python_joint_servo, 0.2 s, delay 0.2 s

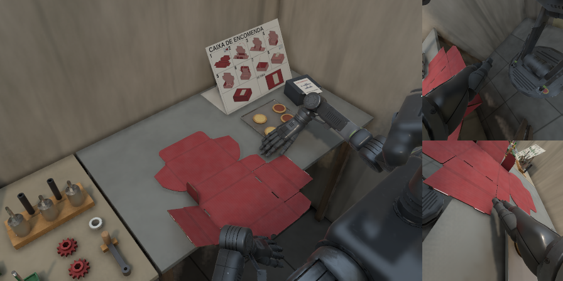R joints 39 32 -13 55 73 -89 -86, 508 -326 827, 1 6 -100, 20 98 6, 30, tips 56 104 75, 27 144 97, 4 154 102, -17 145 97, -40 123 85. L joints 10 36 -41 127 53 -87 -43, 230 108 824, 3 18 -98, 16 97 18, 28, tips 56 -104 74, 26 -140 101, 4 -153 102, -18 -145 97, -40 -124 85. Torso joints 351. Base. Camera -52 499 1838, 55 -44 -71, -62 -78 0
right.servo_j([0.673, 0.551, -0.230, 0.966, 1.279, -1.560, -1.502])
right.gripper.move(0.030)
right.move_thumb(0.056, 0.104, 0.075)
right.move_index(0.027, 0.144, 0.097)
right.move_middle(0.004, 0.154, 0.102)
right.move_ring(-0.017, 0.145, 0.097)
right.move_little(-0.040, 0.123, 0.085)
left.servo_j([0.179, 0.633, -0.717, 2.223, 0.933, -1.514, -0.751])
left.gripper.move(0.028)
left.move_thumb(0.056, -0.104, 0.074)
left.move_index(0.026, -0.140, 0.101)
left.move_middle(0.004, -0.153, 0.102)
left.move_ring(-0.018, -0.145, 0.097)
left.move_little(-0.040, -0.124, 0.085)
torso.move(0.351)
base.move(0.000, 0.000, 0.000)

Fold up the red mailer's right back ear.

right.servo_j([0.668, 0.544, -0.233, 0.978, 1.275, -1.554, -1.491])
right.move_index(0.027, 0.143, 0.097)
right.move_middle(0.004, 0.153, 0.102)
left.servo_j([0.141, 0.624, -0.722, 2.173, 0.898, -1.467, -0.801])
left.move_index(0.026, -0.143, 0.097)
left.move_middle(0.004, -0.154, 0.102)
left.move_ring(-0.018, -0.145, 0.098)
left.move_little(-0.040, -0.122, 0.085)
